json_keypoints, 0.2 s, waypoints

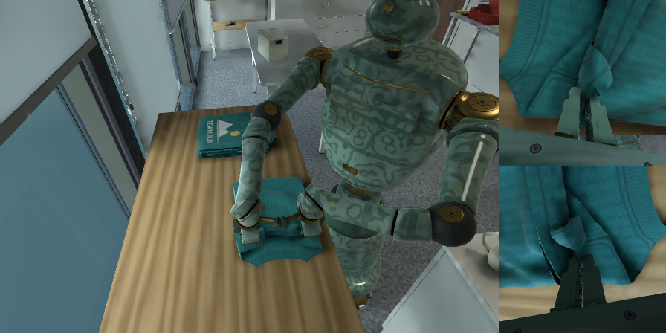R 564 -84 842, -14 -20 -97, 57 79 -25, 4. L 420 21 841, -15 -19 -97, -57 -79 24, 8. Base. Camera 884 322 1617, -47 -57 -68, -74 67 -4
{"right": {"points": [581.5, -59.8, 958.7, 557.5, -93.6, 845.4, 571.1, -74.7, 839.4]}, "left": {"points": [437.7, 44.5, 957.9, 412.1, 10.3, 844.8, 428.3, 32.6, 838.0]}, "base": [0.0, 0.0, 0.000]}

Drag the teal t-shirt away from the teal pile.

{"right": {"points": [580.4, -61.9, 960.1, 554.0, -98.0, 847.1, 576.2, -67.1, 838.8]}, "left": {"points": [436.5, 42.4, 959.5, 406.7, 2.0, 847.3, 437.1, 43.6, 836.6]}}
